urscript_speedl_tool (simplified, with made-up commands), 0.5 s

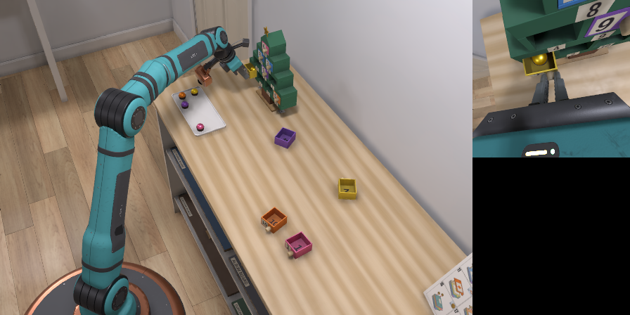R -4 1233 1658, 48 85 21, 40 0 -92, 12. Base. Camera 1322, -2 71 70, 100 3 0

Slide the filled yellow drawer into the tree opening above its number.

speedl(in_tool([0.035, 0.000, 0.024, 0.01, 0.15, 0.01]), a=5)
rq_move(255)
set_base([0.000, 0.000, 0.000])
